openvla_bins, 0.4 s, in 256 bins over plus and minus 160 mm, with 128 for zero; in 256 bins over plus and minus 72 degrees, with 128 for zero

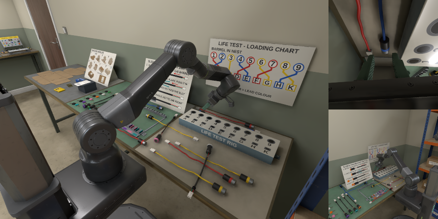R 261 -19 1082, -40 51 77, -59 50 -63, 35. Base. Camera 605, -2 -86 -51

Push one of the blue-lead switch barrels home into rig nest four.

121 148 145 129 129 127 81 128 128 128
